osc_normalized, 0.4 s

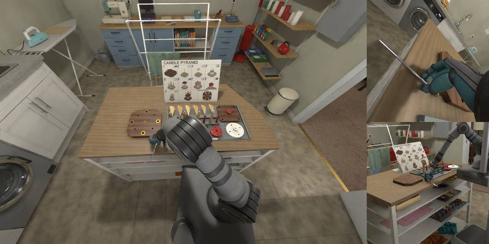R 323 370 13, 5 -1 -100, 14 99 0, 14, tips 12 26 105, 20 53 105, 5 53 105. Base. Camera 11 167 709, 58 6 -81, 11 -99 0

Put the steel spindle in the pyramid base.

[-0.001, -0.002, 0.001, 0.000, 0.000, 0.000, 1.00, 0.004, 0.024, -0.003, 0.001, -0.021, 0.002, 0.000, -0.028, 0.001, 0.000, 0.000, 0.000]
